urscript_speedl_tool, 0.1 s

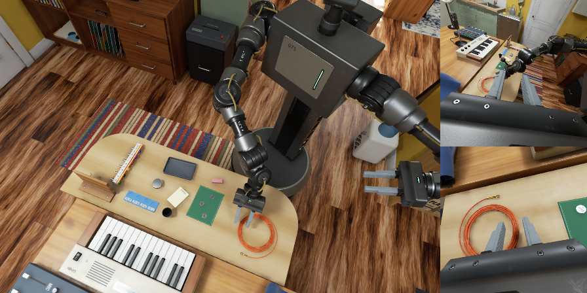R 116 1013 248, -23 72 -65, -94 0 33, 35. L 426 659 273, -92 34 19, 20 0 98, 33. Base. Camera 1054, 3 87 50, 100 -3 0

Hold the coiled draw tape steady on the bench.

speedl(in_tool([0.000, 0.000, 0.000, 0.00, 0.00, 0.00]), a=5) # right
rq_move(173) # right
speedl(in_tool([0.000, 0.000, 0.000, 0.00, 0.00, 0.00]), a=5) # left
rq_move(178) # left
set_base([0.000, 0.000, 0.00])
